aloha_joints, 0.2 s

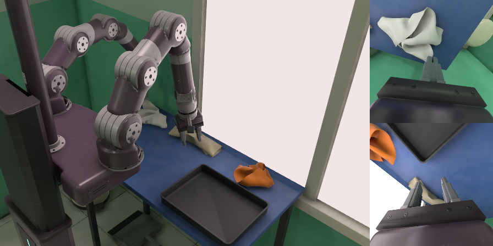R joints -9 33 17 117 -32 3 -19, 420 -140 150, 17 0 -99, -85 50 -15, 49. L joints 12 57 22 61 1 35 -2, 566 296 94, 8 1 -100, -18 98 0, 2. Torso joints 795. Base. Camera -444 -913 1041, 60 56 -58, 69 -72 1
[0.211, 0.990, 0.383, 1.068, 0.012, 0.615, -0.038, 0.02, -0.154, 0.574, 0.297, 2.050, -0.564, 0.056, -0.336, 0.52, 0.795, 0.000, 0.000, 0.000]

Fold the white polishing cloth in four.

[0.207, 0.854, 0.425, 1.179, 0.009, 0.573, -0.164, 0.05, -0.154, 0.572, 0.299, 2.050, -0.565, 0.056, -0.335, 0.53, 0.795, 0.000, 0.000, 0.000]
